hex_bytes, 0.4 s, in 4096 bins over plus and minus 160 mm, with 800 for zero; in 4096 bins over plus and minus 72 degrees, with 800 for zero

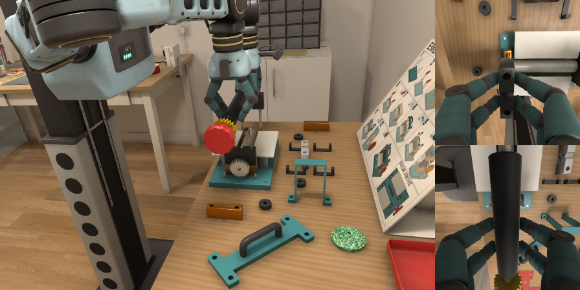R 7 266 655, 0 100 0, 97 0 -25, 24, tips 19 -21 130, 19 19 130, -19 19 130, -19 -20 130. L 56 302 848, 0 100 2, -26 2 -96, 12, tips 18 13 130, 19 -15 130, -19 -15 130, -19 13 131. Base. Camera 1257, -5 46 89, 99 10 0

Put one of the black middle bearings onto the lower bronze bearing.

800800800800800800EB98008008008008008008008008008008008008048089B0800800800FEC800800800800800800800800800800800800800800800
